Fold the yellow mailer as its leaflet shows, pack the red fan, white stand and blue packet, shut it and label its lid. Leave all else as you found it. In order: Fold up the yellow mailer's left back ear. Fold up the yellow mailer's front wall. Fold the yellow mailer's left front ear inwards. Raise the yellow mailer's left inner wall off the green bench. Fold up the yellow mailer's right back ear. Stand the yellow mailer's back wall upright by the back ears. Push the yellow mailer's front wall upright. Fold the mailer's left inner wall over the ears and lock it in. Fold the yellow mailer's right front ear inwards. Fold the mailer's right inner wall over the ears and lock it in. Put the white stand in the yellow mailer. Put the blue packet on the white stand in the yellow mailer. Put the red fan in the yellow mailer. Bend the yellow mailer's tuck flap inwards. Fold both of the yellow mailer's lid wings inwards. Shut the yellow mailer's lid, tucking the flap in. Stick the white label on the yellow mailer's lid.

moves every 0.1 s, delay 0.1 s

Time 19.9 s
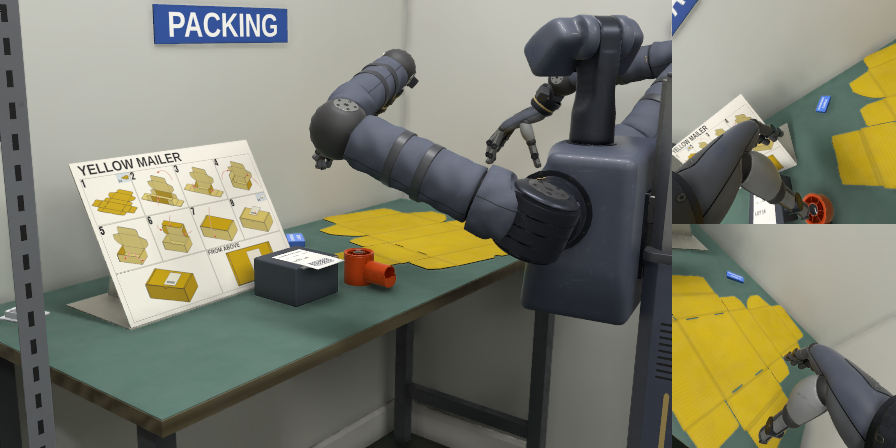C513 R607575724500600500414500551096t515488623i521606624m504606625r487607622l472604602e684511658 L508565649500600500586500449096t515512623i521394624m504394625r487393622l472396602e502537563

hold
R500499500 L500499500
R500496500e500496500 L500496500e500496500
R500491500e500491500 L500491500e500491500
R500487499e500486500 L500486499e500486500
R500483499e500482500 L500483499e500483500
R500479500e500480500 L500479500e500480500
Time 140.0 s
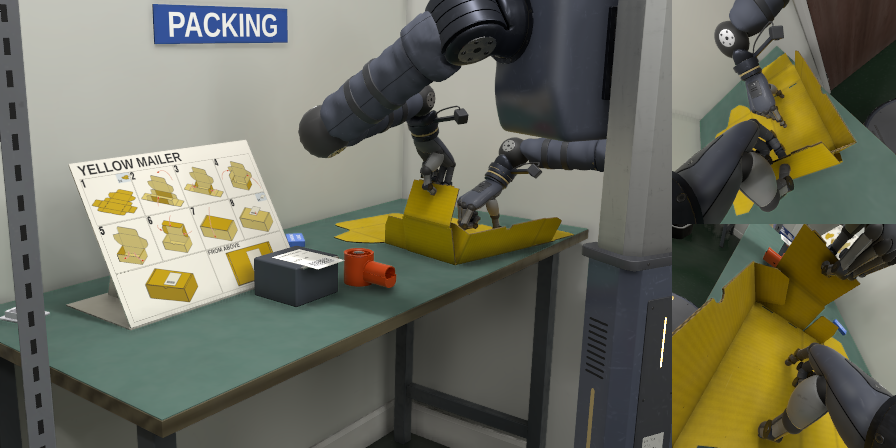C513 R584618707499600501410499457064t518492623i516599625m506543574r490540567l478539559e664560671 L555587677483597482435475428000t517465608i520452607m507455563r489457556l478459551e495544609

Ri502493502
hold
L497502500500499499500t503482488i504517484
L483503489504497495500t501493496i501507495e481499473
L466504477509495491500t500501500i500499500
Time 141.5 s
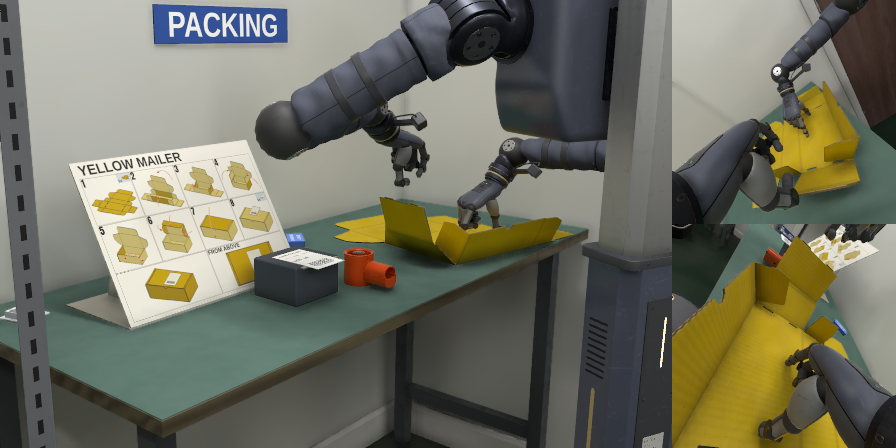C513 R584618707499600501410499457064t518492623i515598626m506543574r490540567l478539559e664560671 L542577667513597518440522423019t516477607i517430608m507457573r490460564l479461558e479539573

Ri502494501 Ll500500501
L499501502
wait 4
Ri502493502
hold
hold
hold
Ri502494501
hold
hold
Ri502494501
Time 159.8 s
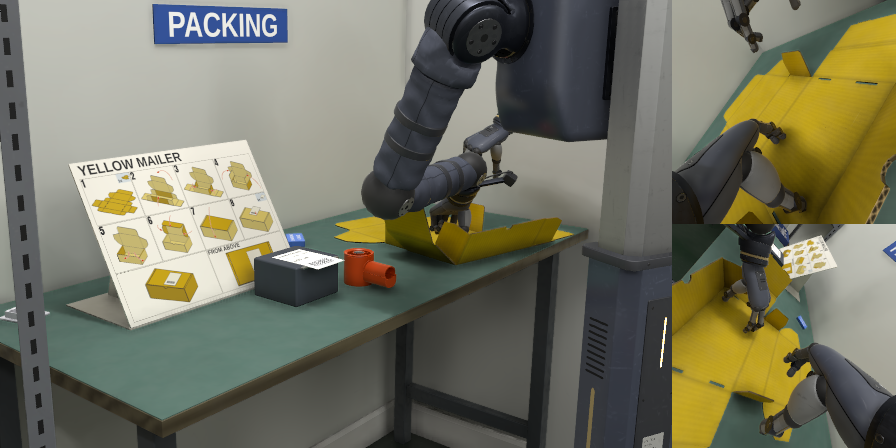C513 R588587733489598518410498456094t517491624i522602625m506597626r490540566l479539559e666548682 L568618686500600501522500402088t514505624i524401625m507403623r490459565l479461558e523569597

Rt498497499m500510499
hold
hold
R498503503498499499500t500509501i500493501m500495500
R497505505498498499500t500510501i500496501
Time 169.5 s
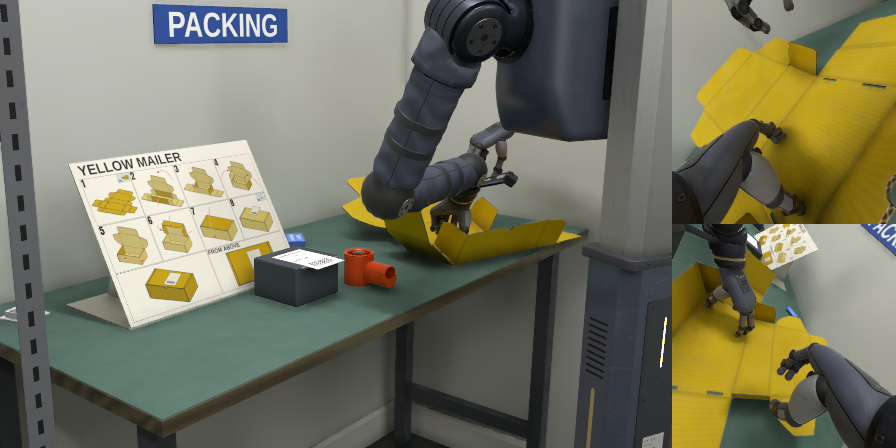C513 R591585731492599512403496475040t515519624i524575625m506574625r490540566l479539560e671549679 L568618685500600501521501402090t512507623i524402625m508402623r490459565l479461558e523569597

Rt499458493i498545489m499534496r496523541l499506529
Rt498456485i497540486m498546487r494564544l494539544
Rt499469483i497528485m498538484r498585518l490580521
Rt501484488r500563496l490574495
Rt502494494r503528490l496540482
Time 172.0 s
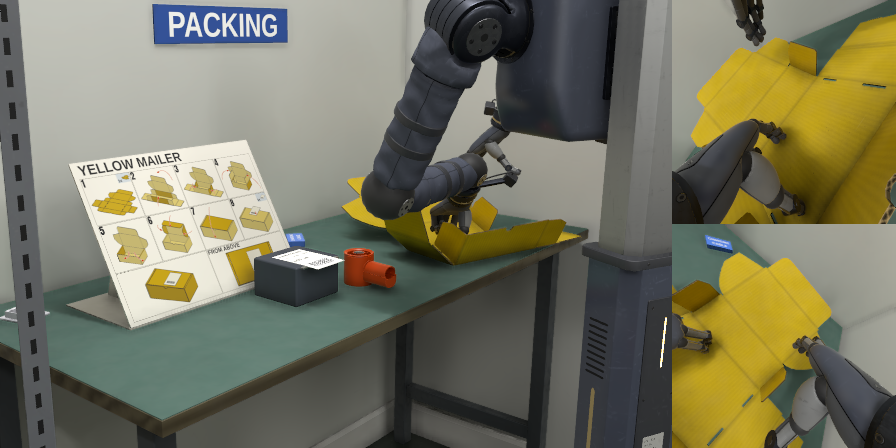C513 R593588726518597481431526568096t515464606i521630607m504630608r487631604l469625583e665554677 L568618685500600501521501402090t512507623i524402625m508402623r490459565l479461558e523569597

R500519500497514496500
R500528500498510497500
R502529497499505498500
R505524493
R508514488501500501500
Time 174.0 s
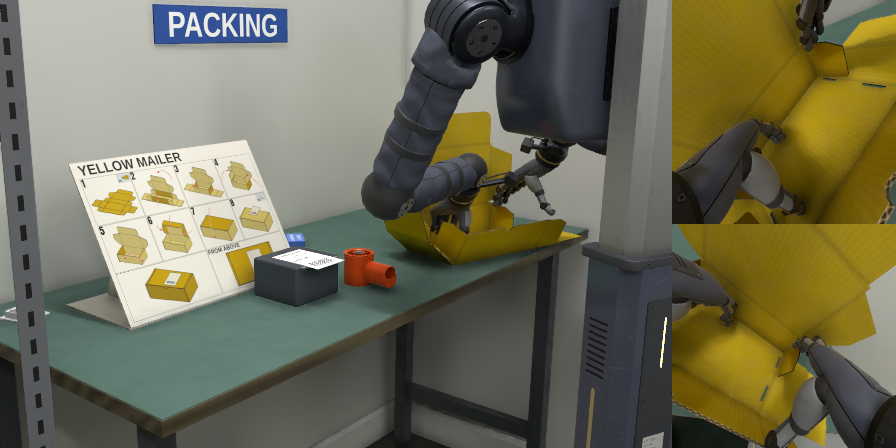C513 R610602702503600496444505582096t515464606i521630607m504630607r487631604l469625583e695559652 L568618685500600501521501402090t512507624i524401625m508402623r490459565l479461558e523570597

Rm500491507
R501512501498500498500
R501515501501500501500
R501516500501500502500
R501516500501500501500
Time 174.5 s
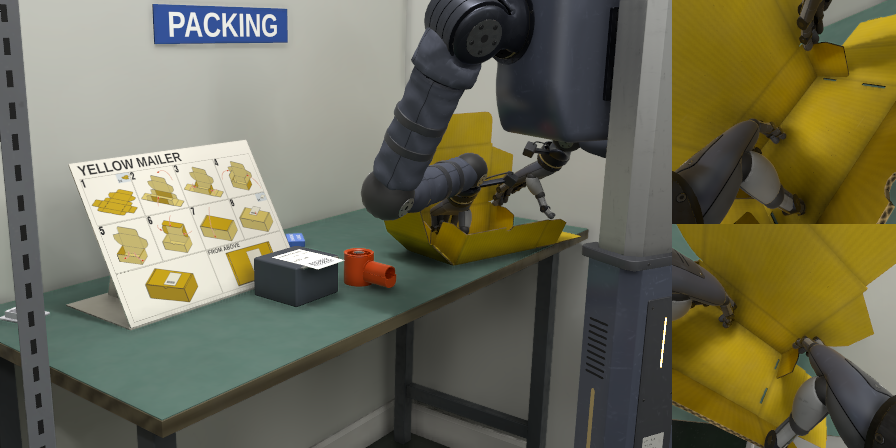C513 R610603702498600502443497582096t515464606i521630607m504630608r487631604l469625583e697559648 L568618685500600501521501402090t512507624i524401625m508402623r490459565l479461558e523570597

R501514501
R501511501496500498500
Rm501491505
hold
Rt502501502
Rt507509510
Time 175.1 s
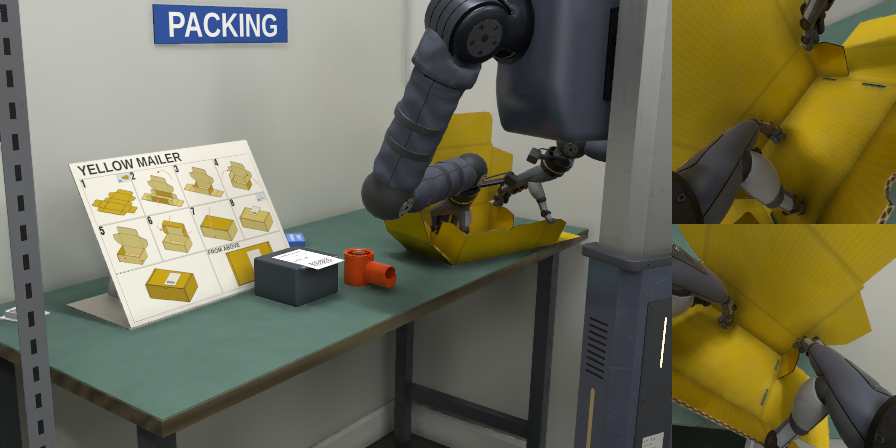C513 R610604702496600506444493582096t516464607i521630607m504631608r487631604l469625583e698559646 L568618685500600501521501402090t512507624i524401625m508402623r490459565l479461558e523570597

Rt508518514
Rt508525514
Rt508532512
Rt507533509
Rt507528507
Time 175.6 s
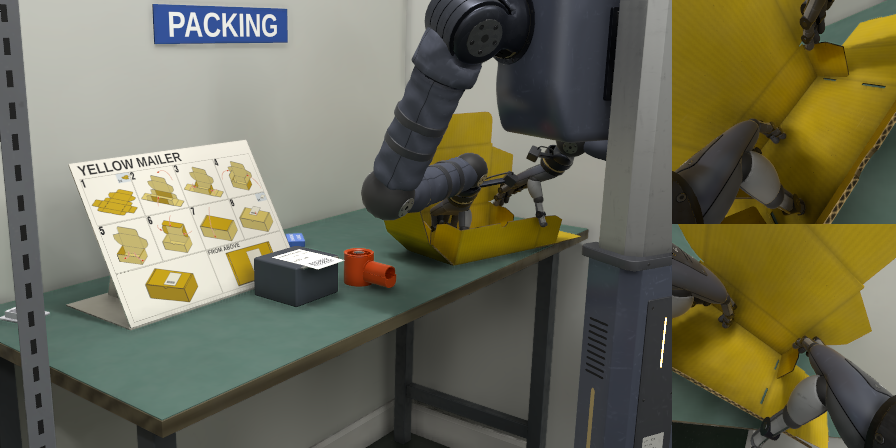C513 R610604702497600504443495582096t527494624i521630607m504630609r487631604l469625583e698559647 L568618685500600501521501402090t512507624i524401625m508402623r490459565l479461558e523570597

Rt502508502
Rt500502501m501493505
hold
Rt511506500
Rt514511500
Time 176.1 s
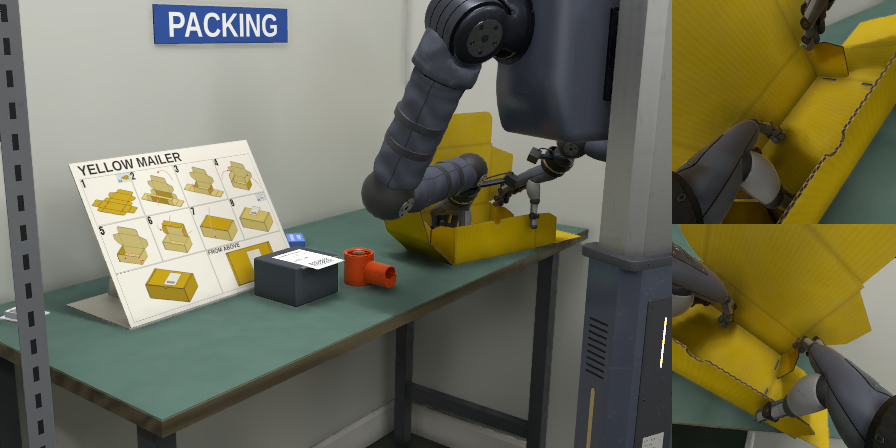C513 R610604702496600505443493582096t531504626i521630607m505631608r487631604l469625583e698559646 L568618685500600501521501402090t512507624i524401625m508402623r490459565l479461558e523570597

Rt511514499
Rt500514500 L495517496t503490501i500506501m498502502
Rt490515501m501491506 L495509495496500500500t504476501i499513501m498508502r500500499l500500499
Rt489516501m502491506 L495499494497502500500t504459498i499521501m498517501r500500497l500500498
R499509504 L495484496498506500500t505448491i498527499m498527499l500500497e486493500
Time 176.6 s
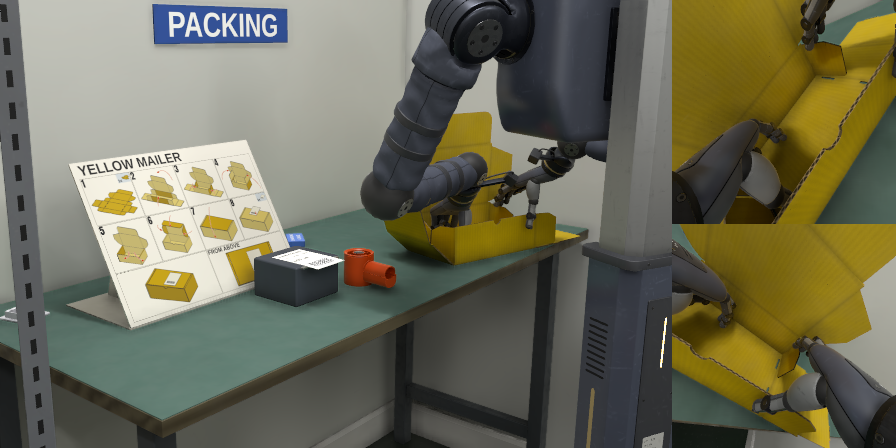C513 R610604702496600505443494582096t532514627i521630607m504634607r487631604l469625583e698559646 L568617683500600500519500402060t515486625i523413626m506409625r490459564l479461557e522570596

L497468498500509500500t504459487i499526496m499525496r500500497e481489504
Rt497511500 L496455497502512500500t499524502i501492499m500496501r500501503l500500502e476486504
Rt496515500m500488507 L493451494503515500500r500500504l500500502
Rt494518499 L493465496503512500500i501484501r500500504
Rt495519498m499487507 L496487499l500500502
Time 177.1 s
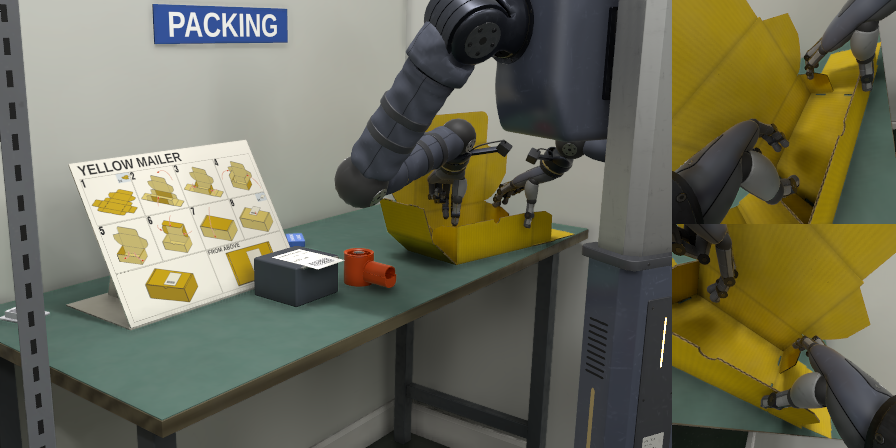C513 R609605702497600505443494582094t525524627i521630607m506635607r487631604l469625583e698559646 L565596681500600504498504400057t515488624i524416625m506415625r490460565l478461558e510563597

Rt497517498 Lt500504500
Rt500515498m499488507
R500501501500500500500 L500500501500500500500
hold
Rt500505499
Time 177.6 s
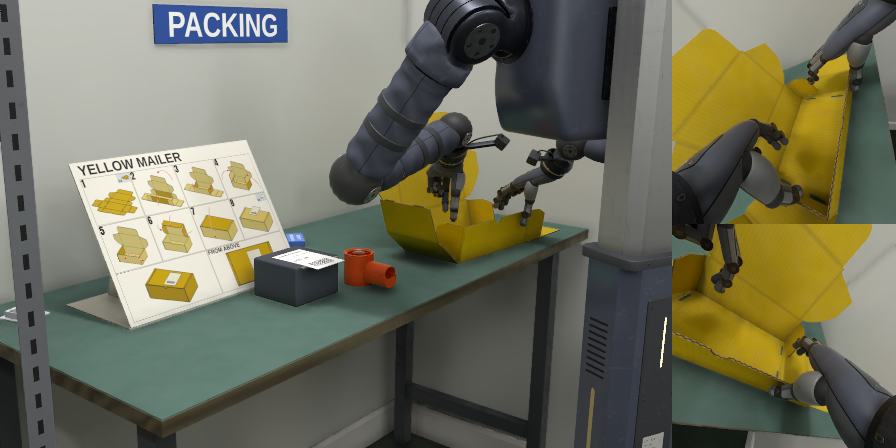C513 R609605703496600506443493582071t523541625i521630607m504624614r487631604l469625583e698559645 L565596681500600504497504400062t515492624i524415625m506414625r490460566l478461559e509563597

R500500500
hold
hold
R502502500498500499500 L488471491506513499500
R503504499496500498500 L477444482512526497500
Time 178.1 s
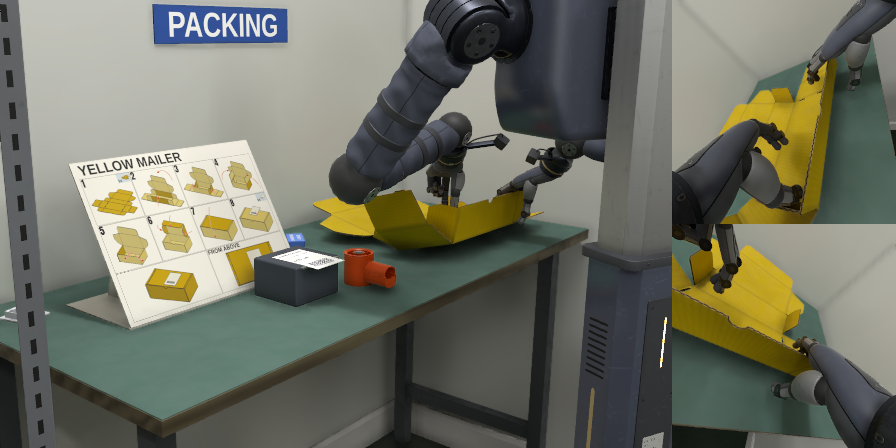C513 R610605703498600503443497582068t523544625i521630607m504624614r487631604l469625583e698559646 L561587679501600510484510402062t515492624i524415625m506414625r490460566l478461559e505561595

R501502498497500498500 L476449481512526497500
L481469484509520497500
L478483481508514496500
R501501501 L471491474509510496500
L465499465510507495500
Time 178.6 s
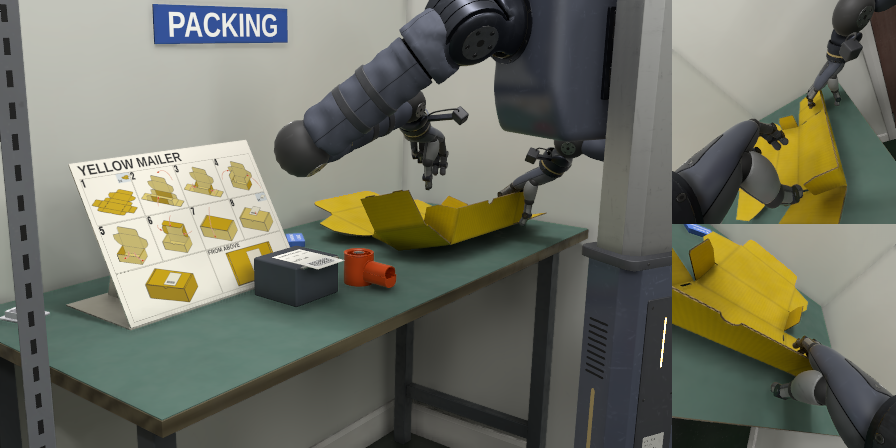C513 R610606702499600501443499582068t523544625i521630607m504624614r487631604l469625583e698559647 L550574670511596524458527413062t515492624i524415625m506414625r490460566l478461559e483544575

L462504462510504495500
L464509464511497495500
L469512469511491495500e500476443
L479514476510489496500e511494453
L486513483508489497500e521511460
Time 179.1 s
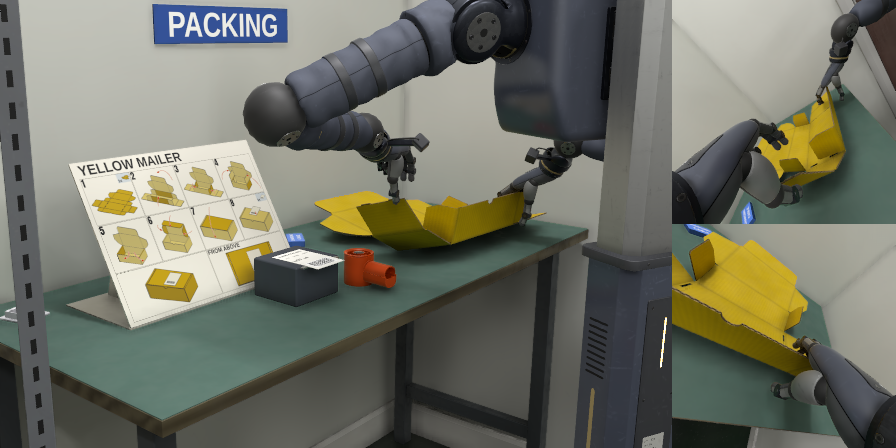C513 R610606702499600501443499582068t523544625i521630607m504624614r487631604l469625583e698559647 L533578653516588544467547418062t515492624i524415625m506414625r490460566l478461559e479530543

L488514486508487497500e532525460
L488517486509485497500e545533457
L490525488509485498500e559541459
L493534491509487498500
L501538497509491498500
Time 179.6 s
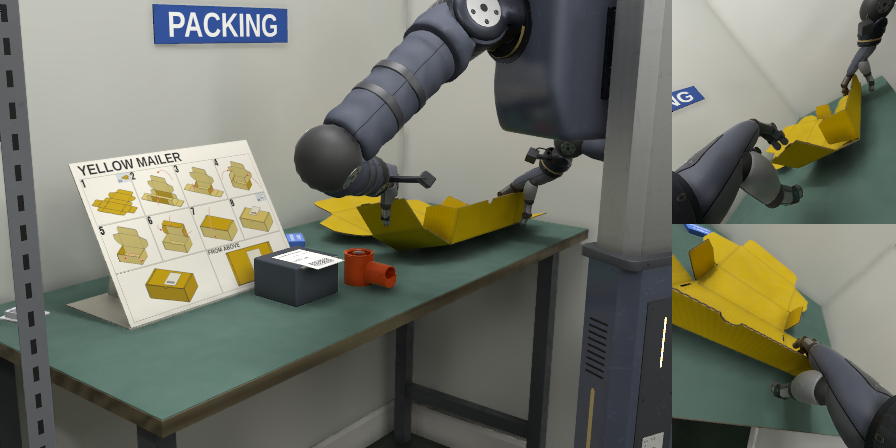C513 R610606702499600501443499582068t523544625i521630607m504624614r487631604l469625583e698558647 L527590647508579561490562422062t515492624i524415625m506414625r490460566l478461559e505548523

L510536504508496499500
L518525511506499500500
L524510514
L526497515501500500500
L525491516501500500500
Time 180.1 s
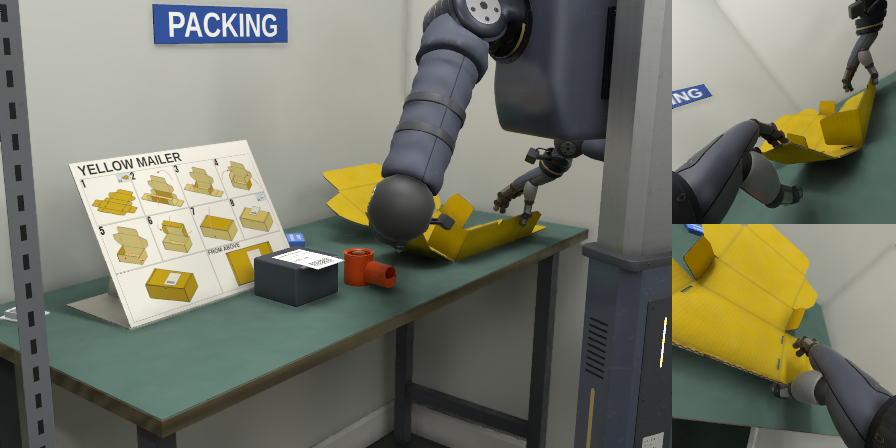C513 R610606702499600501443499582068t523544625i521630607m504624614r487631604l469625583e698559647 L538599653506572569494569428062t515492624i524415625m506414625r490460566l478461559e525561525

L523490517502503500500
L522491517502507500500
L520492517501512499500
L518493518501516499500
L516496518500518500500
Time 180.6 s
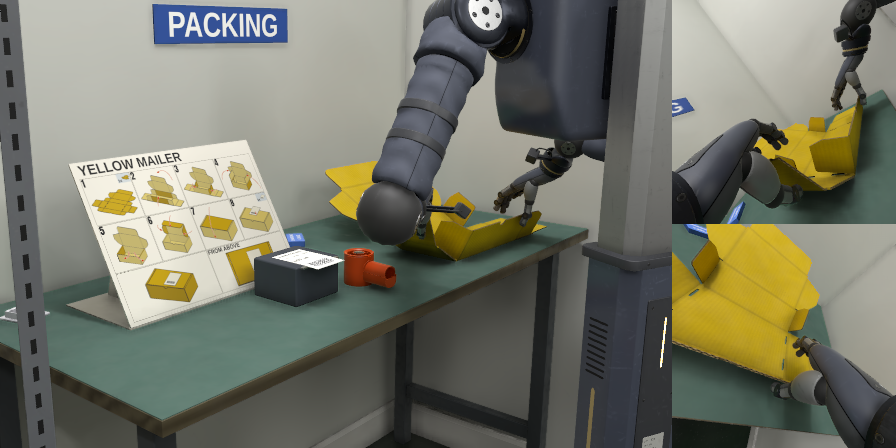C513 R610606702499600501443499582068t523544625i521630607m504624614r487631604l469625583e698559647 L550594663520570568480571433062t515492624i524415625m506414625r490460566l478461559e514563537

L516500518500519500500
L514502516500519500500
L511502514499519500500
L507503512498518500500
L503503511498518500500
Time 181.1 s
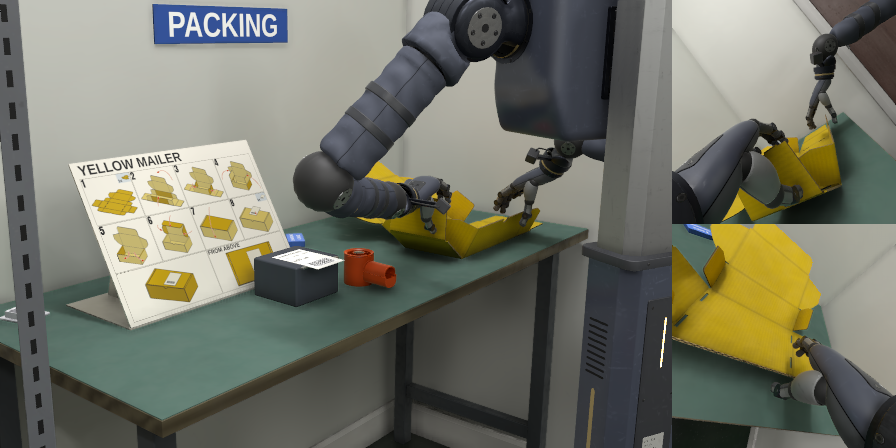C513 R610606702499600501443499582068t523544625i521630607m504624614r487631604l469625583e698559647 L556595670539571558459570441063t515492624i524415625m506414625r490460566l478461559e492554561

L502503510498518501500
L502504509497518503500
L504505509494516505500
L506508510492513508500
L509511509491509511500
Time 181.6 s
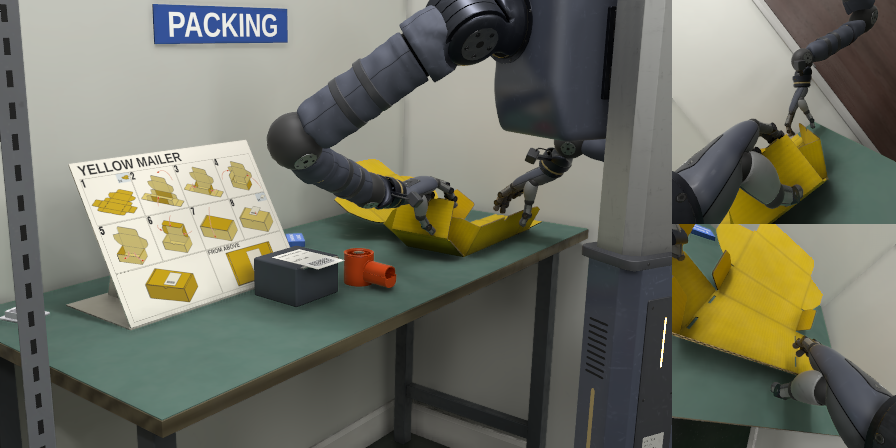C513 R610606702499600501443499582068t523544625i521630607m504624614r487631604l469625583e698559647 L558598674548579538438562451063t516492624i524415625m506414625r490460566l478461559e483541585

L510514508490505513500
L508514506490503513500r499500499
L506511504491504512500t499499500
L503512501493503510500t499500500i500503501
Li500506501m501504500
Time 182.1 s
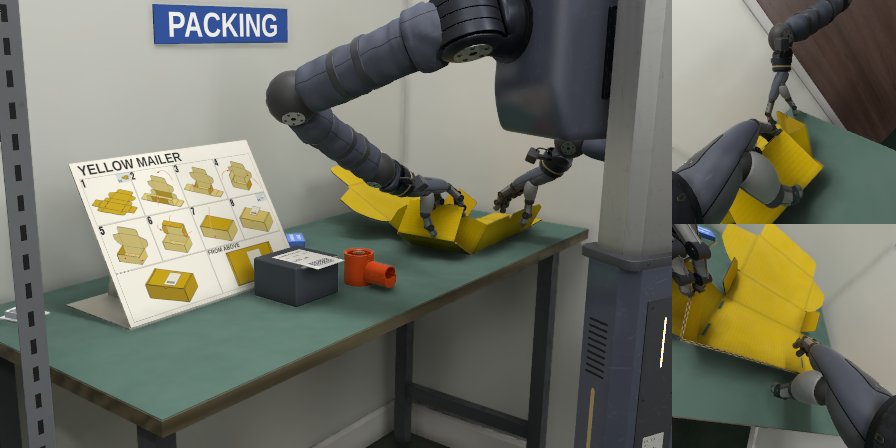C513 R610605702499600501443499582068t523544625i521630607m504624614r487631604l469625583e698558647 L561601677534591523424541449068t515492624i524409624m505410625r489460566l478461559e482526605

Li500508501m501506500
Li500510501m501508500r501500500
Li500511501m501508500
Li500512501m501509500
Li500512501
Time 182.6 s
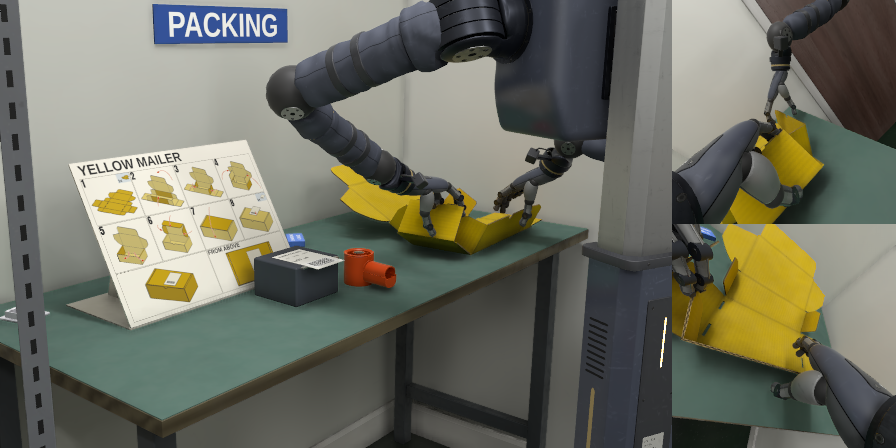C513 R610606702499600501443499582068t523544625i521630607m504624614r487631604l469625583e698559647 L561601677534591524424541449066t515492624i524410625m506412625r490460566l478461559e482526604

R501500502 Li500513501m501508500
R502500502
R501501502 Li499512501
Li499512501r500500501
hold
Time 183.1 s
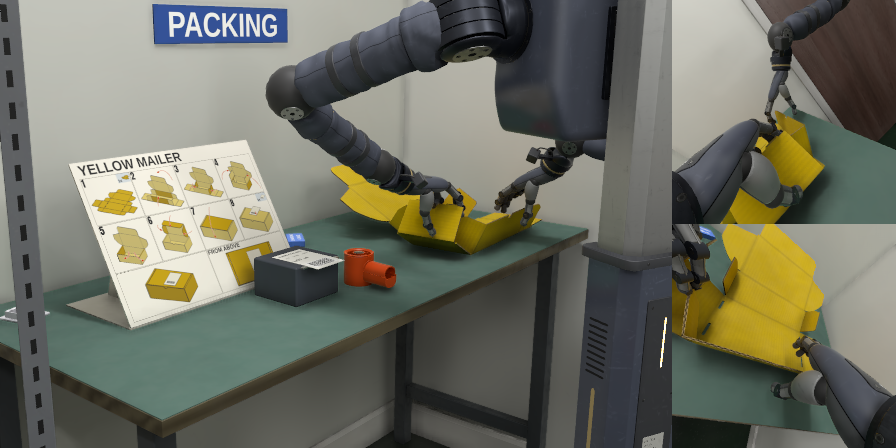C513 R611605702499600501443499582068t523544625i521630607m504624614r487631604l469625583e698558647 L561600677534591524425542449062t514492624i524414625m507417625r490460566l478461559e481526604

Lm500503500
R500499502 L503515498i500511501m500502500
R501492502 L502509499498500502500
R501485502 L500502499500500500500m500501500
R501480501 L499494498i500510500m500499500
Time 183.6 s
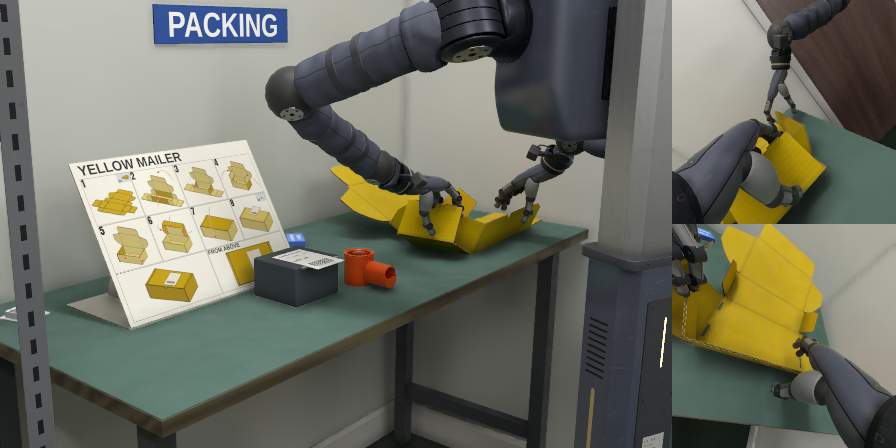C513 R611602702499600501443499582068t523544625i521630607m504624614r487631604l469625583e699558648 L560600677536590524425543449058t514492624i524419626m507418625r490460566l478461559e481527602

R501478500 L497485496i500506500m500497500
R501479499 L495476496i500501500m500497500
R500483499 L494473495i500493500
R500491499 L495469496i500491499
L497467497i500492499m500499500
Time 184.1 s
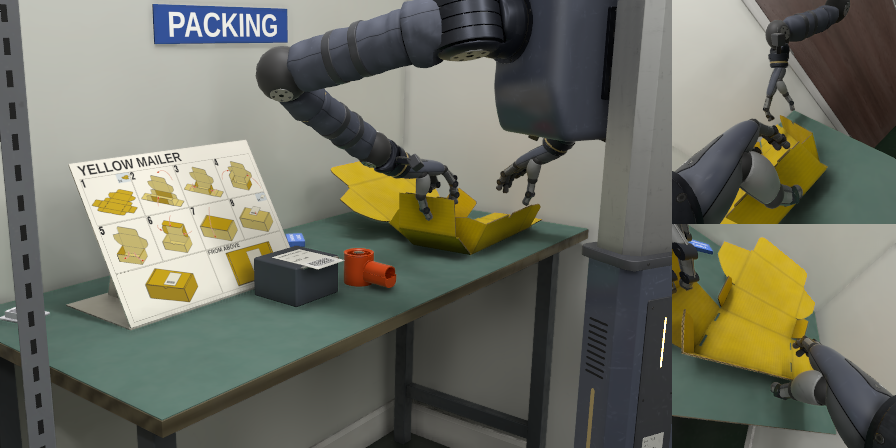C513 R611592702499600501443499582068t523544625i521630607m504624614r487631604l469625583e700555651 L558588675534591524425542449060t514492624i524419626m507415625r490460566l478461559e476515602

R500500500 L498469498
L498475498
L499486499
hold
L499500500
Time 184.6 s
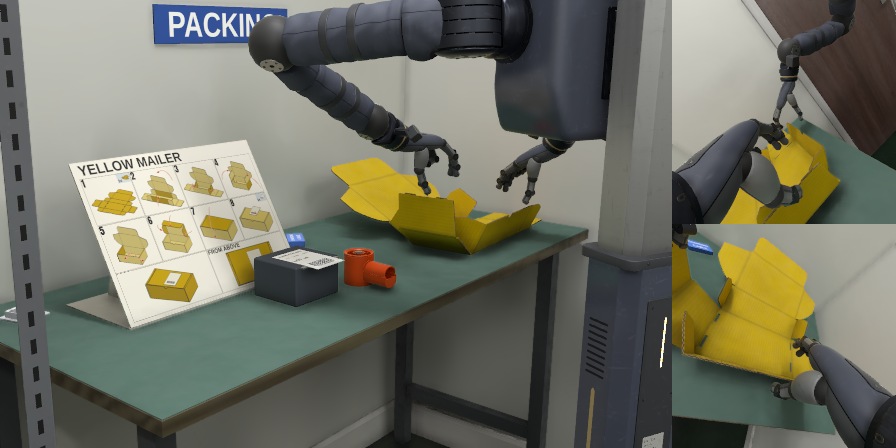C513 R611592702499600501443499582068t523544625i521630607m504624614r487631604l469625583e700555651 L557577674534591523425542449062t514492624i524415625m507414625r490460566l478461559e474505601

hold
L500500500
hold
R500500499 L501500499
R500500498 L501499498
L501499499
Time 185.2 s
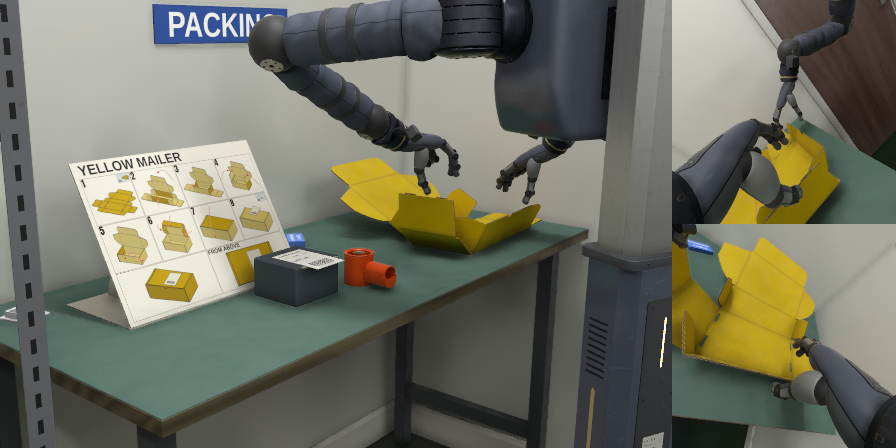C513 R611592702499600501443499582068t523544625i521630607m504624614r487631604l469625583e700555651 L557577673534591523425542449062t514492624i524415625m507414625r490460566l478461559e474505601

hold
hold
Rt499496501i500494504m500493503r500493505l500496505
Rt494471503i500467518m500475511r500467517l503472523
Rt493450500i500478516m500483511r500476516l503479518
Rt495450494i500494505m500500502r500496504l502494505
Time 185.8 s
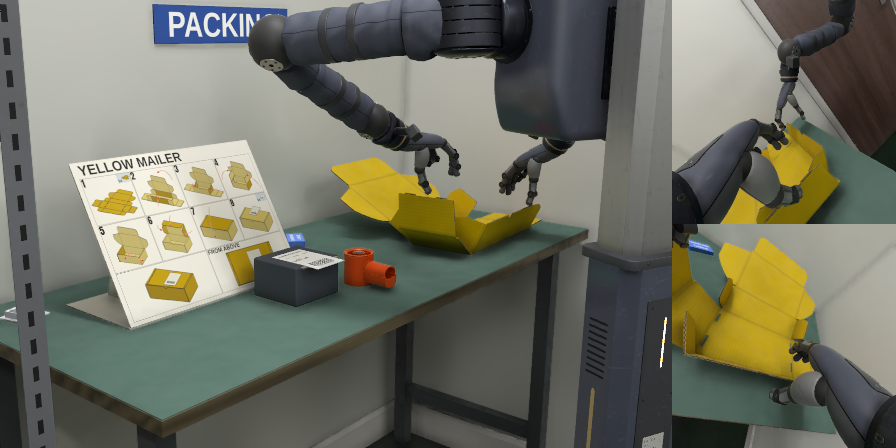C513 R611592701499600501443499582075t517516628i521607623m504605624r487607619l472605602e700555651 L557577673534591523425542449062t514492624i524415625m507414625r490460566l478461559e474505601

Rt498462490i500512493m500515493r501512495l500514489
Rt500471486i500518487m500523485r500520486l498517485
Rt501478486m500516488r500514489
Rt499485489i500507494
Rt499492493i500505495m500503497r500505496
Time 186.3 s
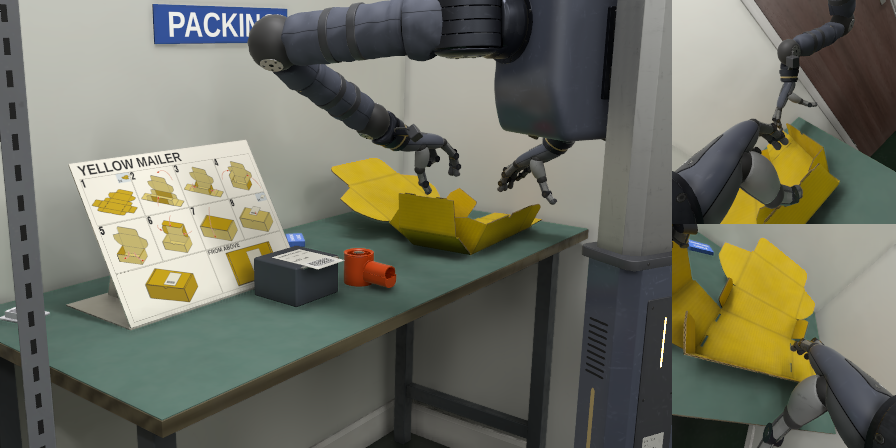C513 R611592701499600501443499582096t515466608i521626610m504629609r487628606l471620590e700555651 L557577673534591523425542449062t514492624i524415625m507414625r490460566l478461559e474505601

Rt497497497 Lt501501500i500499500m500499500
R498498504499499499500t500499498 L503500503499496501500t501509500i500490500m500490500
R495496509498498498500 L506499507497490501500t500513500i500486500m500487500
R492494516498497498500 L509499511496486502500t500511500
R489493521498496498500l499503496 L510499513495483503500i500496500
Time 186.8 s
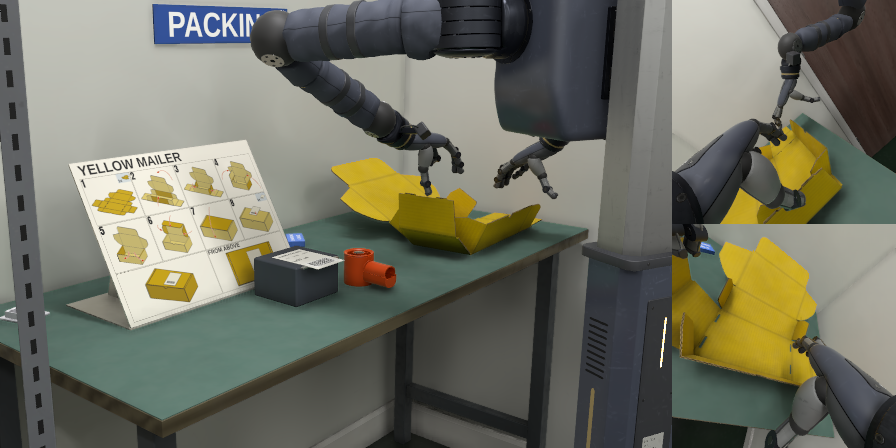C513 R609591706502600498440502580096t515464606i521630607m504630608r487630604l471620590e697555655 L560577677528593524433537436088t515505624i524401625m507402625r490460566l478461559e476501606

R487492524497496497500 L511499513495483502500
R487491526496496497500 L510499512495483502500
R486490526497495497500 L510501511495483503500e519482529
R486491526497495497500 L510502510495483503500
R486493527497495497500 L511503508495483503500
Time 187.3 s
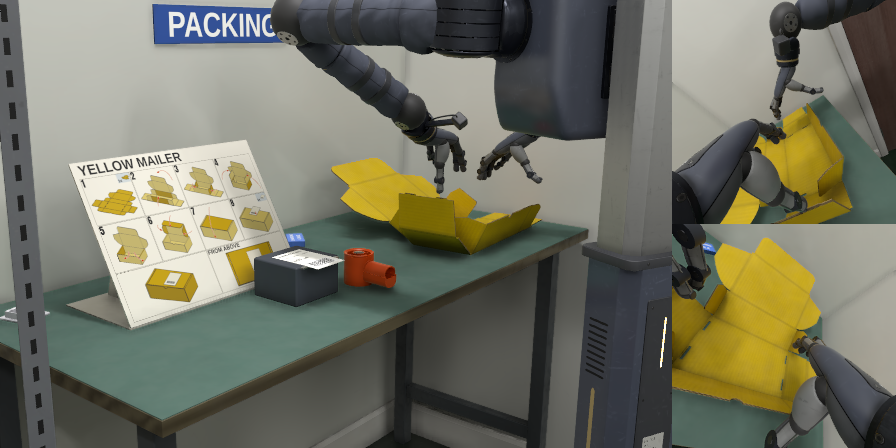C513 R601586720508599492434512574096t515464606i521630607m504630608r487630604l471620589e684553668 L565577683517596522456527414089t515506624i524401626m507401625r490460566l478461559e485493620

R486494527497495497500 L511505506495482503500
R485496527497495497500l499503496 L511507504495482503500
R485498527497495497500 L511510502495483503500e523503523
R486499527497495497500 L511511502495483503500e526505523
R486500528497495497500 L511511502495483503500e522513519
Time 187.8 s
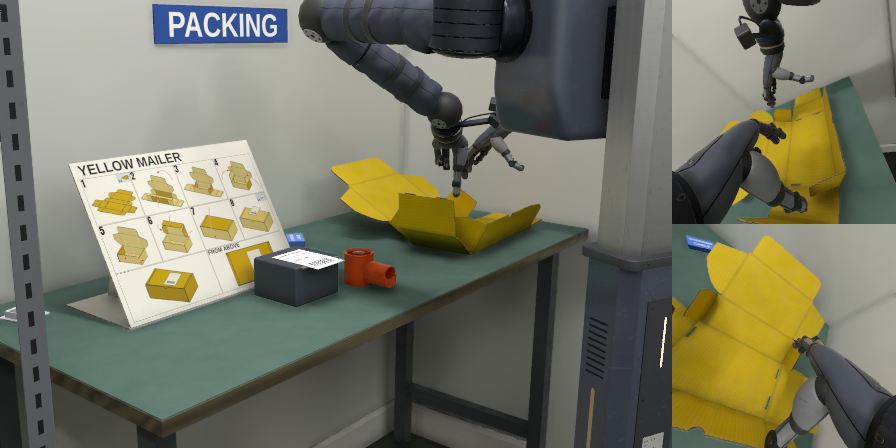C513 R594585735516598486428521566096t515464606i521630607m504630608r487630604l470621588e669550680 L570582685505599516486517402089t515506624i524401626m507401625r490460566l478461559e498494633

R486502528497495497500 L510514502495483502500e519524514
R485503527497495497500 L508518502496484502500e516532510
R486503525498495497500l499503496 L502523504497488502500e508538502
R487503523498496497500 L496527507498494501500e500542493
R490502519498497498500 L493526509e499532492
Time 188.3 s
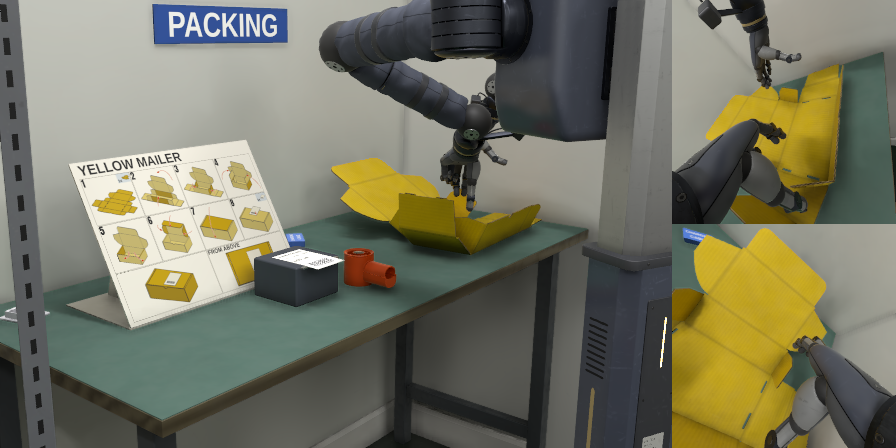C513 R587586748522596483424528559096t515464606i521630607m504630608r487630604l470622588e652542688 L572592687500599510506510401089t515506624i524401626m507401625r490460566l478461559e504511636

R492502513499497498500 L493522511e500524493
R496501507 L498513513e502520495
Rl499503496 L503504515e504513499
L504498512
L503494506
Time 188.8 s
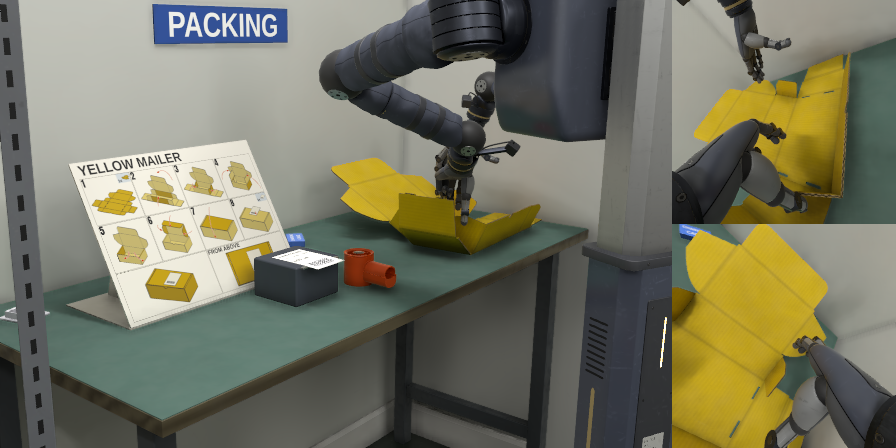C513 R585587751524595482423530556096t515464606i521630607m504630608r487630604l470622587e646539690 L571598693500599510506510401089t515506624i524401626m507401625r490460567l478461559e505520634

L503488499500499500500
R500500500 L506480495500497500500
L506483500498493500500
L504493509496487499500
L502500515495484499500e518503510
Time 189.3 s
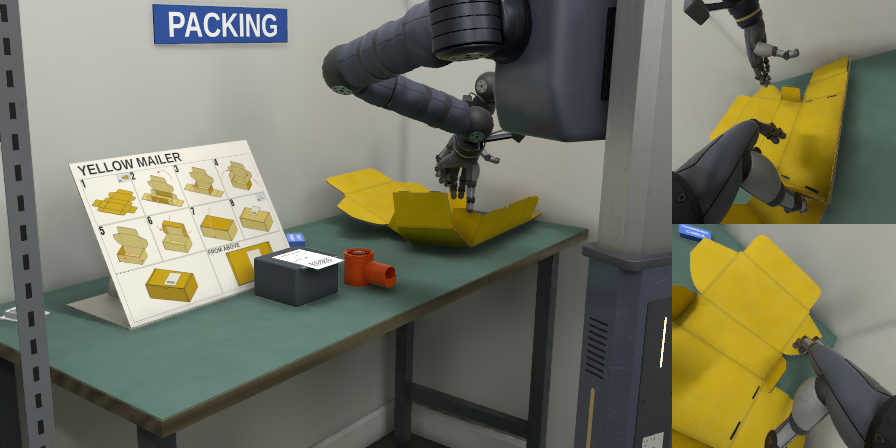C513 R585586751524595482423530556096t515464606i521630607m504630608r487630604l470623586e646539690 L573592694499600507517507402090t515506624i524401626m507401625r490460567l478461559e507518637

L501504517495483499500e521503511
L500506517495482498500
L500509516495483498500t500499500
L500521513497487499500
L500537507498493500500
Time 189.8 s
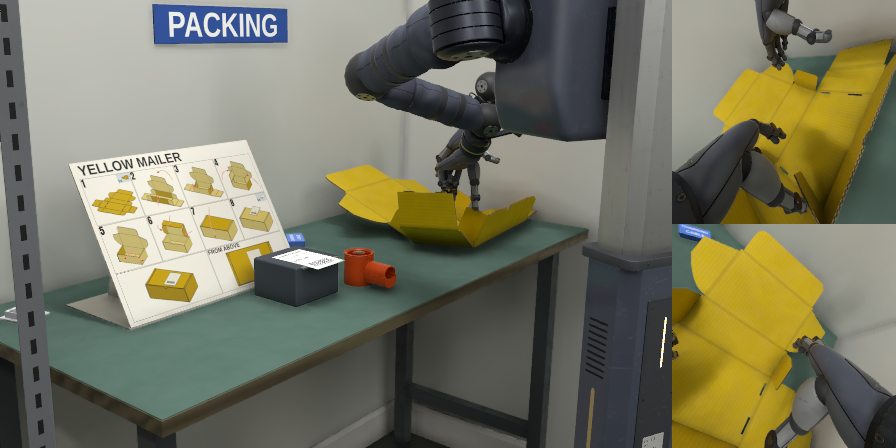C513 R585587751524595482423530556096t515464606i521630607m504630608r487630604l470623586e646539690 L574600703502600498547497412089t514506624i524401626m507401625r490460567l478461559e519523641

L500544502e516523498
L500543500e514528493
L500535500501500500500t501499501e510532487
L501525499e508528487
L501517499t503499501e506523489
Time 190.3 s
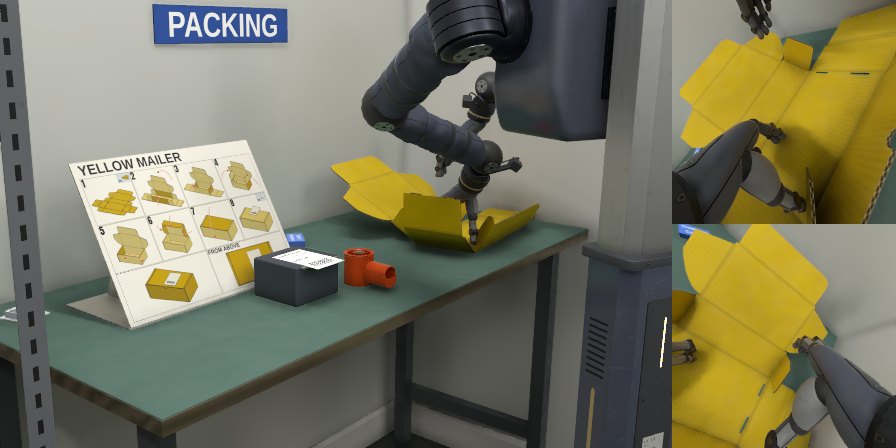C513 R585586751524595482423530556096t515464606i521630607m504630608r487630604l470623586e646539690 L573617703501600498548497412088t513505625i524401626m506402625r490460567l478461559e525537637

L501517499t503500500e506521489
L500518499m501498502e506516491
L500517498
R499503504499500500500 Lt503500500
Lm502496503
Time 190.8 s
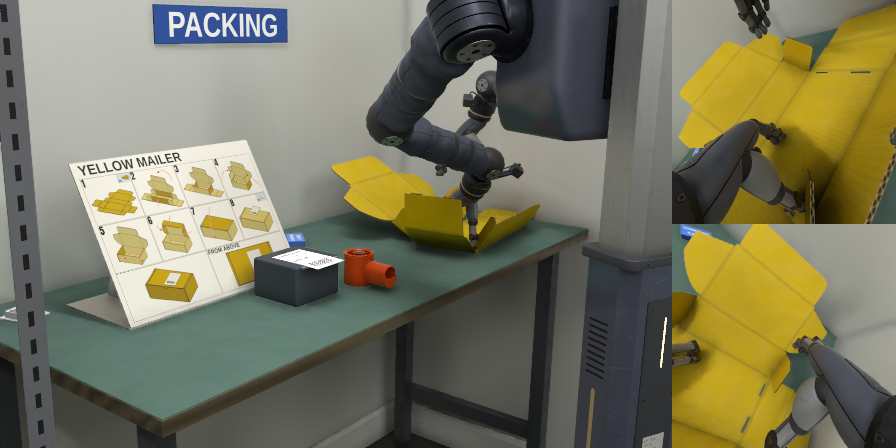C513 R585586751524595482423530556096t515464606i521630607m504630608r487630604l470623586e646538690 L574618704500600501548501412088t514506625i523402626m505403624r490460567l478461559e526542634

R499502503 Lt504500500
R499508504500499500500 Li500499499m502495503
R499517507500498500500 Li500498499
R498524509500497500500 Lt504499500m502494503
R497528510500496500500 Li500500501
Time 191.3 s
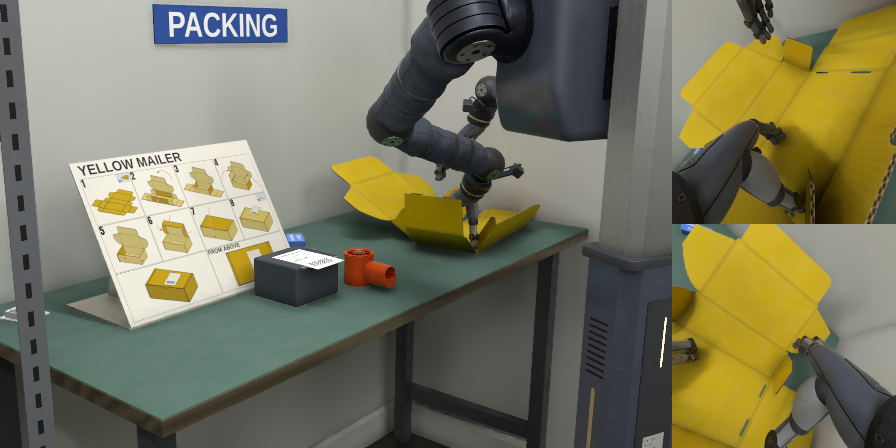C513 R585593752525595484421530554096t515464606i521630607m504630608r487630604l470623586e644539689 L574618704499600501548501412089t514506624i524400625m505403624r490460567l478461559e527542634

R499527507 Lt505499500m503493503
R504522504500498501500 Li500501500
R508516500 Lm503492503
R511512497
R513506495501500503500 Lt505499501m503491503
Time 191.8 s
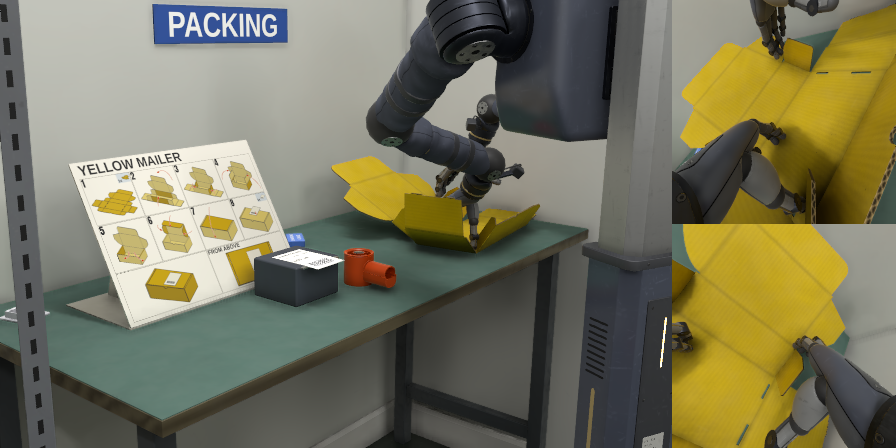C513 R588601751523596485419528552096t515464606i521630607m504632607r487630604l470623586e645542688 L574617704499600502548502412089t514506624i524401625m506403625r490460567l478461559e527542634

R516501493503500505500
R519500492504500506500 Lm503490502
R519501492503501507500m499496502 L500518499495500497500
R518502492503500507500m499499500 L500518499t506499500m503489501
R517503493502500505500
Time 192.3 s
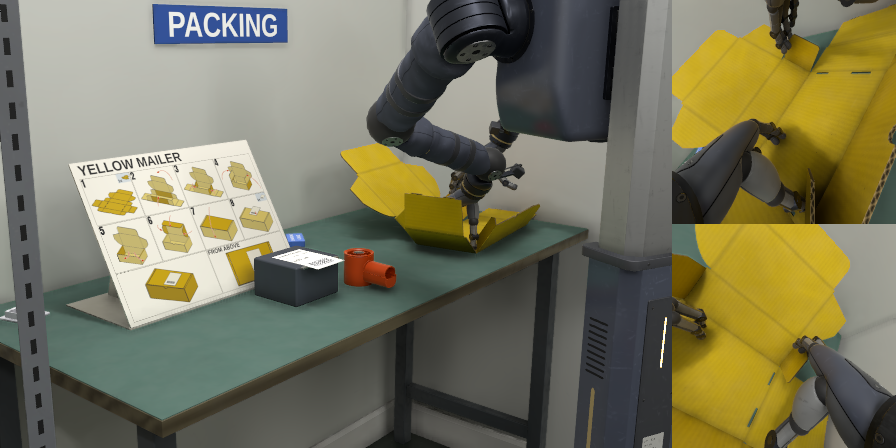C513 R596600746512599493417514553096t515464606i521630607m504630608r487631604l470624585e664550681 L574617704498600502548502413088t514505624i524401625m506403626r490460567l478461559e527542634

R516504493501500503500m500501500
R516505493501500502500 Lm503489501
R515507494 Lt506500501m504488501
R513508496498500499500
R507507499497500498500
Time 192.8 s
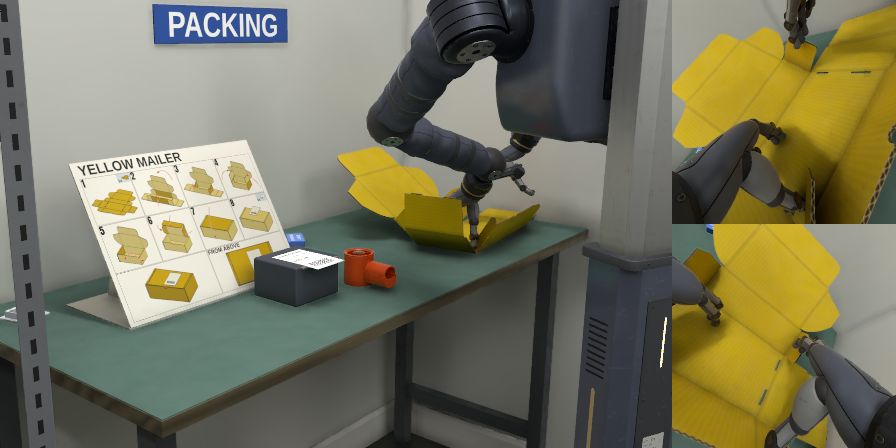C513 R605601741509599494416511554096t515464606i521630607m504631608r487631604l469624585e675552675 L574617703499600502548502413088t514504625i524401625m506402626r490460567l478461559e527542634

R502505502 Lt507501500
Lm504487500
hold
hold
Lt507502499m503487500
Lm503486500
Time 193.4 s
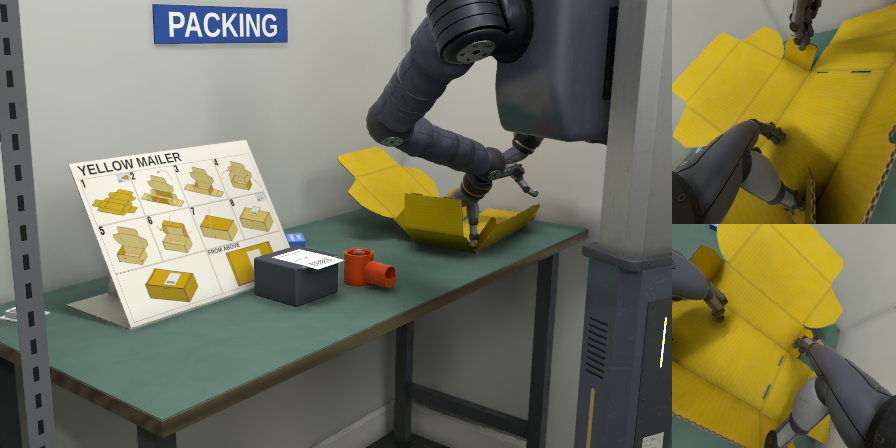C513 R606602740510599493416513554096t515464606i521630607m504631608r487631604l469624585e675552675 L574617703499600501548502413088t515504624i524401625m506402625r490460567l478461559e527542634

R499505505
R499506507 Lt507502500
hold
Lm503486500
Lt506503500
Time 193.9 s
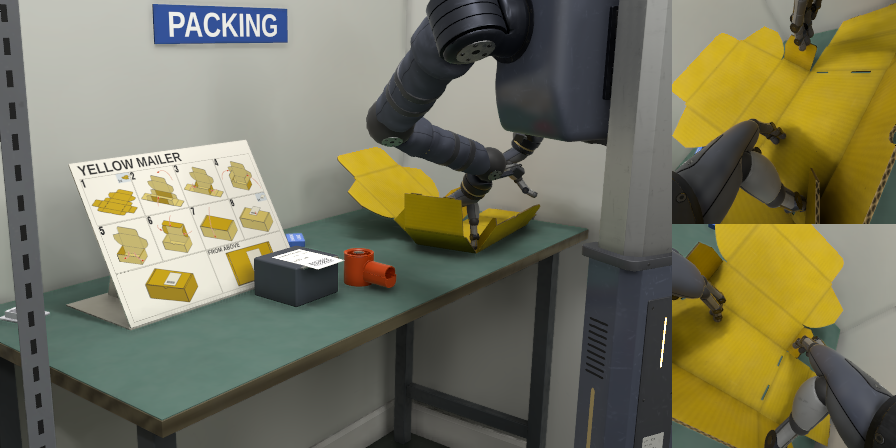C513 R605602741510599493416513553096t515464606i521630607m504631608r487631604l469624585e674552676 L574617703499600501548502413089t516505624i524401625m506402625r490460567l478461559e527542634

Lm503485500
hold
hold
hold
R498490505498500497500 Lt505502499
R494476507496500495500 Lt504503499
